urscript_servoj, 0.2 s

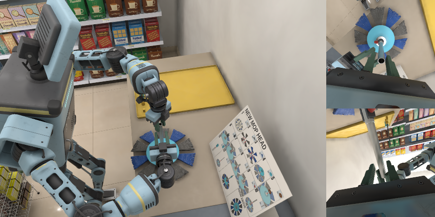R joints 71 48 -64 86 -24 57 -92, 508 -129 192, -1 100 -4, -100 -1 0, 34. L joints 116 -12 -90 53 -82 94 -159, 507 -108 230, 0 1 -100, 69 72 1, 30. Torso joints 480. Base. Camera 507 -802 1073, 2 69 -73, 100 -8 -5
servoj([1.2321, 0.8353, -1.1127, 1.4980, -0.4109, 1.0028, -1.6107]) # right
rq_move(177) # right
servoj([2.0172, -0.2049, -1.5719, 0.9221, -1.4289, 1.6442, -2.7702]) # left
rq_move(186) # left
set_torso([0.480])
set_base([0.000, 0.000, 0.0000])

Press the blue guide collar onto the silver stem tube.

servoj([1.2322, 0.8354, -1.1133, 1.4993, -0.4117, 1.0014, -1.6099]) # right
servoj([2.0582, -0.1683, -1.5472, 0.9677, -1.4040, 1.6801, -2.6939]) # left
set_base([0.000, 0.000, -0.0002])
